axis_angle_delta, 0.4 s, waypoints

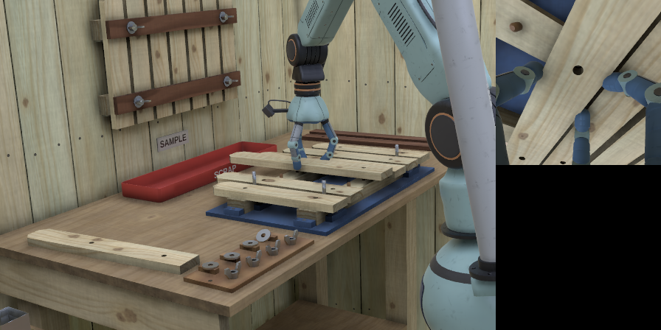R 382 -277 67, 2 2 -100, -14 -99 -2, 60, tips 0 -47 147, 26 21 145, -26 21 145. Base. Camera -271 1234 467, 46 -86 -24, -89 -46 -6

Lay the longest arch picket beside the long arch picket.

position: 0.0 0.0 -0.4; gripper: 4.5; thumb: 0.0 1.8 -0.3; index: -0.7 -1.0 -0.3; middle: 0.6 -0.9 -0.2
base: 0.0 0.0 0.0
